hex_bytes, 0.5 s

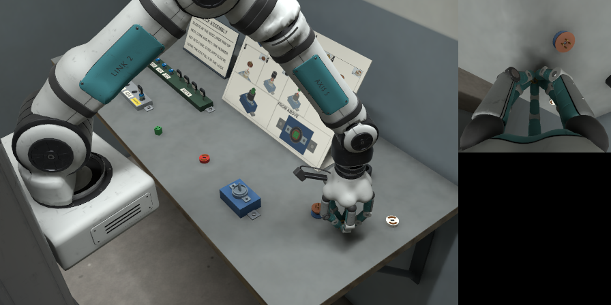R 195 845 738, 0 100 0, 94 0 34, 12, tips 0 -13 146, 13 -4 146, 8 11 147, -9 12 147, -14 -5 147. Base. Camera 891, -4 65 76, 100 6 0

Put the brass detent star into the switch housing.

A465B07487F5808CA1FFF800800800800800800800800800800800800800800800800800800
